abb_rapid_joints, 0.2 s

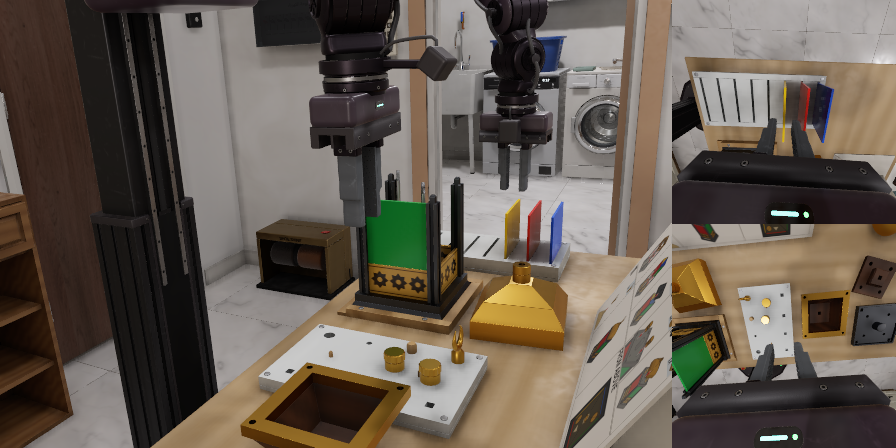R joints 88 48 -112 91 -67 -2 -46, 492 -264 207, 0 0 -100, 0 -100 0, 28. L joints 80 30 -119 68 -56 4 38, 539 231 121, 0 0 -100, 100 -6 0, 21. Torso joints 945. Base. Camera 758 -798 376, -47 83 -29, 88 47 -6
T_ROB_R: MoveAbsJ [88.0,47.8,-111.5,91.4,-66.8,-2.2,-46.4], vmax, fine, tool0;
T_ROB_R: g_MoveTo 27.7;
T_ROB_L: MoveAbsJ [80.4,29.8,-118.7,67.8,-55.9,4.1,38.0], vmax, fine, tool0;
T_ROB_L: g_MoveTo 20.8;
Set_torso [944.7];
Set_base [0.0,0.0,0.0];

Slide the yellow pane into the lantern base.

T_ROB_R: MoveAbsJ [88.0,47.9,-111.5,91.4,-66.8,-2.2,-46.4], vmax, fine, tool0;
T_ROB_L: MoveAbsJ [78.7,29.4,-118.2,66.2,-54.9,3.4,39.7], vmax, fine, tool0;
